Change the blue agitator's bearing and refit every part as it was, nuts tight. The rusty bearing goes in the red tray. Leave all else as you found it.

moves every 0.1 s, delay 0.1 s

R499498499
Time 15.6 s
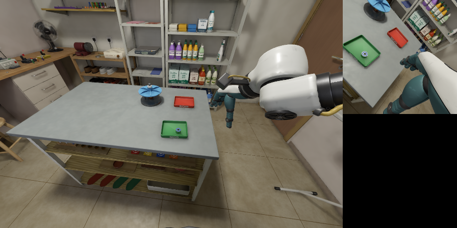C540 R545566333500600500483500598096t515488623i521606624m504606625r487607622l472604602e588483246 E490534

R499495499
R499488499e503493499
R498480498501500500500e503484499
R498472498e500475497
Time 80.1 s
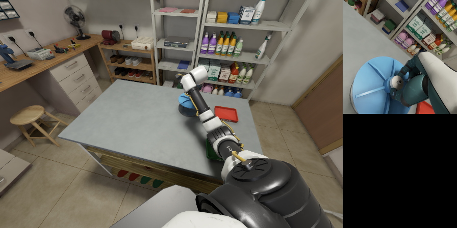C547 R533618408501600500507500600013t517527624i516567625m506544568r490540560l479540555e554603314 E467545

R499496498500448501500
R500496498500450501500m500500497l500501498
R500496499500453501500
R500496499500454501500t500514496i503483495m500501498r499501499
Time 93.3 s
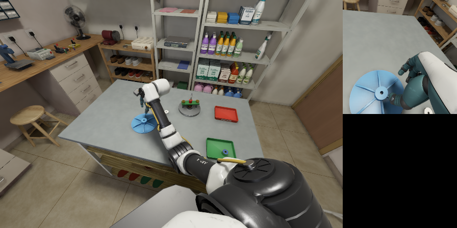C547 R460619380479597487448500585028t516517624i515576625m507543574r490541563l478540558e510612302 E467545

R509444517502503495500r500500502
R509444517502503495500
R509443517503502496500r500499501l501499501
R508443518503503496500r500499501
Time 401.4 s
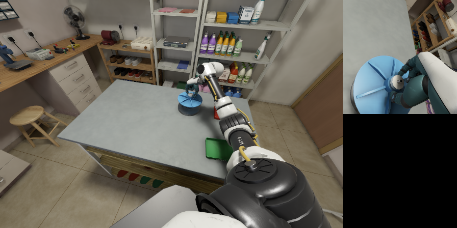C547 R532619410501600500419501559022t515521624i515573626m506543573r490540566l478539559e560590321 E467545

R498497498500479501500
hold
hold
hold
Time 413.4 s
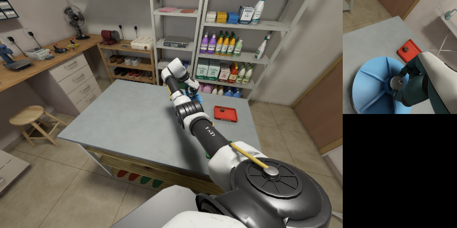C547 R533619409500600500600500503014t514526624i515565626m506545562r490542556l478542551e517581328 E467545

hold
hold
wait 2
R499497498500496500500t502511498i502490497
R500497499500491500500t500501500i500499500
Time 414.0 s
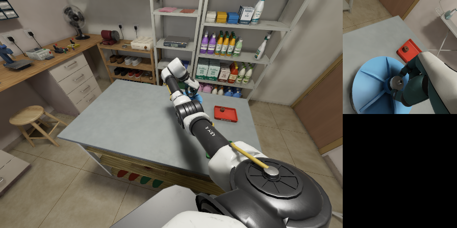C547 R532619409500600500600500504014t514526624i515565626m506545562r489543556l478542551e517581328 E467545

R500497499500480500500t500498500i500501500
R500497499500469500500t500496500i500503500
R501498499501458500500t500493499i500507499m500500502r500499502l500499501
R501498499500450500500t500494500m500498507r500499504l501498503
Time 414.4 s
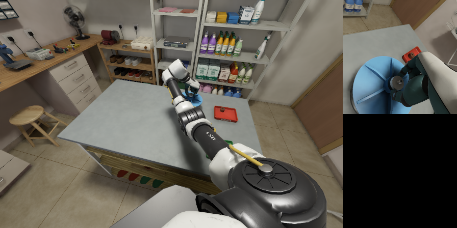C547 R532618410500600500596500529017t515524625i515569626m506545562r489543556l478542551e521590325 E467545

R500498498500445500500t500498500i500504499m500498507l501498506
R500497499500442500500t500501500i501500500m500499507r500499506
R500498499500442500500i500499500m500500505
R500498499500442500500m500500504r500499505l500500502
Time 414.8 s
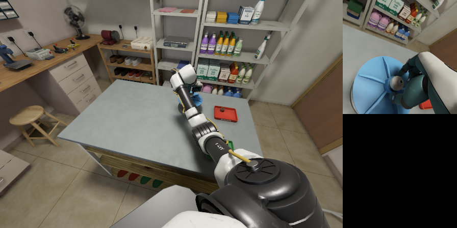C547 R533619410500600500551500586023t515520624i515574625m506543570r490541561l479540556e538603317 E467545

R499498499500441501500i500499500r500500502l500500502
R499497499500442501500r500500502
R499497499500446501500
R500497499500451501500
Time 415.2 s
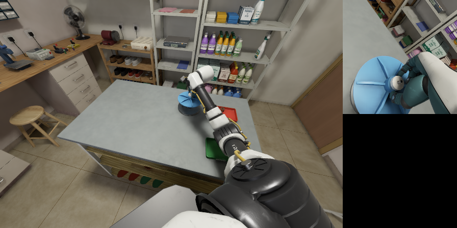C547 R532619410501600500472500596022t515521624i515573625m506543573r490540565l478539559e559599315 E467545

R500497499500453501500
R500498499499456501500
R500498499499458501500
R499498499500464501500
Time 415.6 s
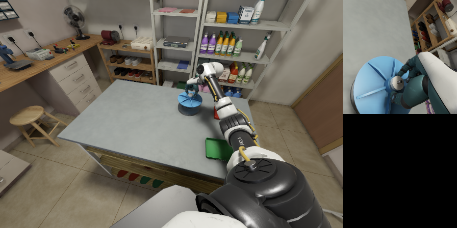C547 R532619410501600500419501559022t515521624i515573625m506543574r490540566l478539559e561590321 E467545

R498497498501479500500
hold
hold
hold
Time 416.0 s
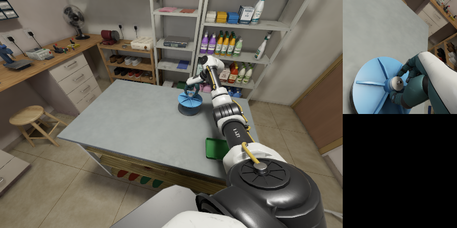C547 R532618410500600500404500530022t515521624i515573625m506543574r490540566l478539559e554583327 E467545

hold
hold
hold
R500499498
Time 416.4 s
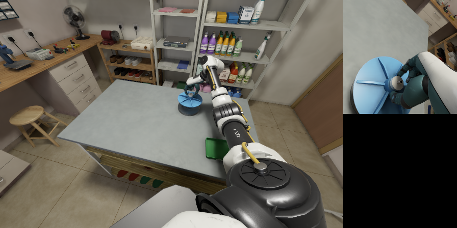C547 R532618410500600500405500530022t515521624i515573625m506543574r490540566l478539559e554583327 E467545

hold
hold
hold
R500498498500504500500t501509500i500491500
R500498498500510500500t500512500i500488500
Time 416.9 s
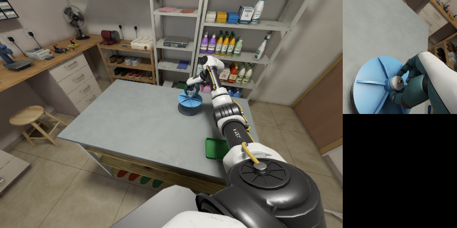C547 R532619410500600500405500530022t515521624i515573625m506543574r490540566l478539559e554583327 E467545

R500498498500520500500t500511500i500488500
R500498498500531500500t501503499i501495498
R500498498500540500500t502514496i502485495m500500498r500500498l501500498
R500499498500545500500t504524491i504476490m500500497r500500497
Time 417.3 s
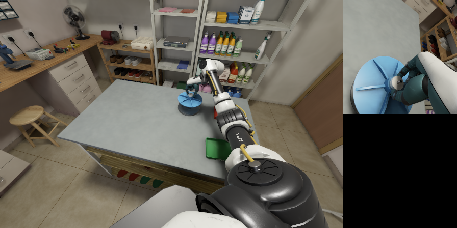C547 R532619410501600500416501554014t514526625i515567627m506543574r490540566l478539559e560589322 E467545

R499498498501548500500t504526491i504474490m500500497l501501497
R499498498501551500500t504527491i505472490m500500497r500500497
R498497498501554501500m500500497r500500497l501500498
R498498498500557500500m500500497l500500498
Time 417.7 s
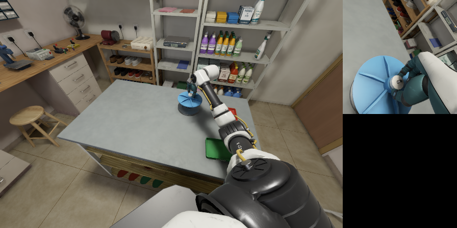C547 R532619410501600500466500594012t514527624i516566625m506543570r490540563l479540556e561598315 E467545

R498498498500559500500t507527491i500473489m500500497r500500497l500500498
R498498498500559500500
R499498498500560499500t511527490m500500497r500501497l500501498
R499498498499560499500t508528490i504475490m500500497l500501498
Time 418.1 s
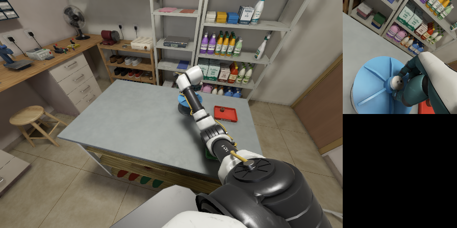C547 R533619410499600501543500590012t512527624i515565625m507543567r490540559l479540554e541604316 E467545

R498497498499557499500
R498497499500547499500t505528490m500501498r500501498l500501498
R498497499500539499500
R499497499500534500500
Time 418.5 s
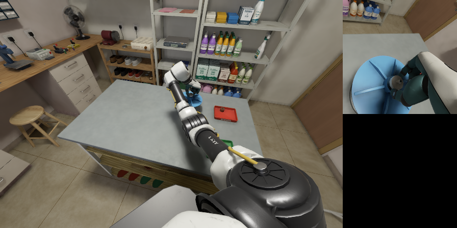C547 R533619410500600500593500536012t515527624i515565625m507544563r490541557l478541552e523593324 E467545

R499497499500523500500m500501500r500502499
hold
hold
hold
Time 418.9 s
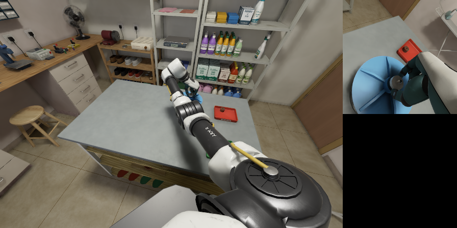C547 R533619409500600501600500504013t515527624i515565625m507545563r490543556l478542550e517582329 E467545

R500497500500496500500t503516496i503485496
R500497501499491500500t500501500i500499500
R500497500499480500500t500498500i500502500
R500498500500470501500t501497500i500504500
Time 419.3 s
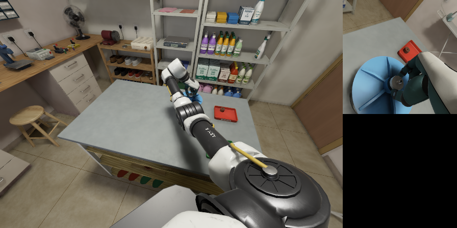C547 R533619410501600500600499509015t514526625i515566626m507545563r490543555l478542550e518583328 E467545

R500498499500459501500t501495499i500505499m500500502r500499502l500499501
R500498499500451500500i500505500m500499505r500500504l500499503
R500498498500445499500i500502500m500500506r500499504l501498506
R500497498500442500500t501500500m500500506r500498507l501499504
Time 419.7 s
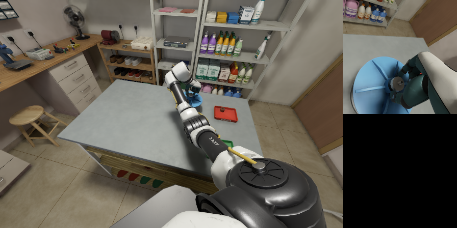C547 R533619410500600500582500557022t515521624i515572625m507545565r490543557l478541552e528598321 E467545

R499497498500442500500m500500505
R499497499500441500500t500501501m500500502r499500503l500500502
R499498499500441501500m500500502r500500502
R499498499499443501500
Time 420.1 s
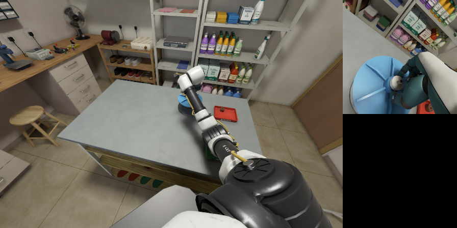C547 R532619410501600500515500599022t515521624i515572625m507544571r490541564l478540556e549603315 E467545

R499497499500445501500l500500502
R499497499500450502500m499500502r500499501
R500497499500452502500
R500497500499455501500m500499501l501499501
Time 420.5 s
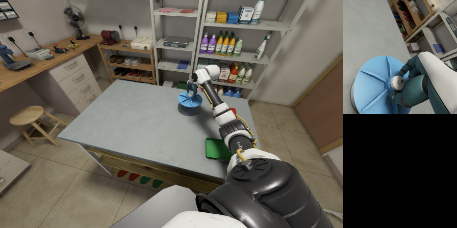C547 R532619410501600500443500582022t515521625i515572625m506544573r490541565l478540558e563595317 E467545

R500497500500458500500m500499501
R499497499500463501500
R498498497500477501500
hold
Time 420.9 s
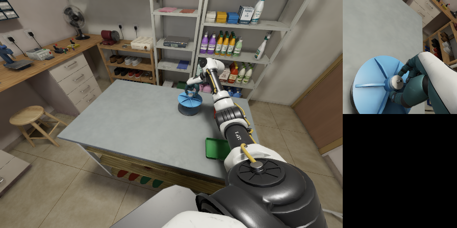C547 R532619410500600500407500537021t515521625i515572625m506543574r490540566l479539559e555585326 E467545

hold
hold
hold
hold
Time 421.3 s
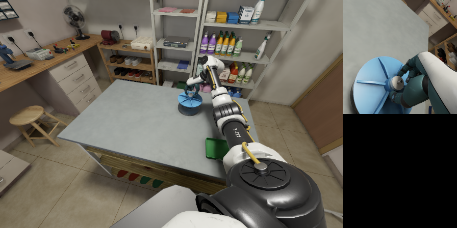C547 R532619410500600500404500530021t515521625i515572625m506543574r490540566l479539559e553583327 E467545

R499498499500504500500t500509500i500491500
R499498498500510499500t500513500i501488500
R500498498500521499500t500510500
R500498498501531500500t501508498i501493498m500500499
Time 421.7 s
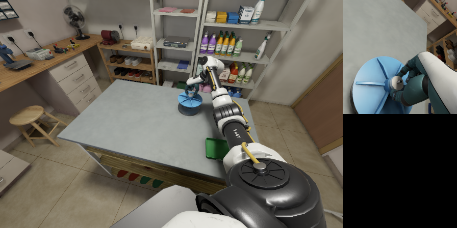C547 R532619410500600500406500535014t514526625i515567626m506543574r490540566l479539559e555584326 E467545

R500498498501540500500t503518494i502483494m500500497r500500497l500500498
R500498497501545500500t504527489i504474489
R499498498500548500500m500500497r500500497l501500497
R499498498500551501500t503528490i505471489m500500497r500500497
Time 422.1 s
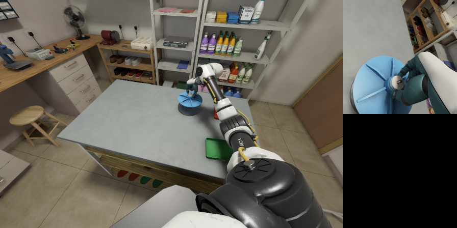C547 R532619410501600500436501577012t515528625i515566626m506543572r490540564l479539558e563594318 E467545

R499497498500554501500i505472489m500500497r500500497l501501497
R499497498501557500500t504528490m500500497r500500497
R498498498500558499500
R497497498500560499500t511528490i496473488m500500497r500501497l500500498
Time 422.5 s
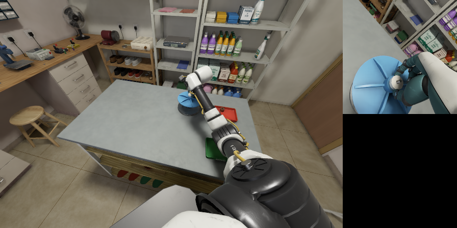C547 R532619410499600500503500600010t510529624i524565626m506543568r490540560l479540555e553603314 E467545

R498497498499559500500
R498497498499558500500t514528490m500500497l500500498
R499497498499554499500
R498497498500546499500i502474490m500501498r499501499l500501499
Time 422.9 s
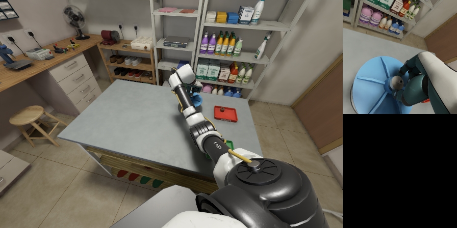C547 R533619410499600500576501565012t513527625i518565625m506543565r491541558l479540553e530600319 E467545

R498497499500539499500
R498497500500536500500
R499497500500524500500i501473489m500501499r500501499l500501499
R499497500500511500500
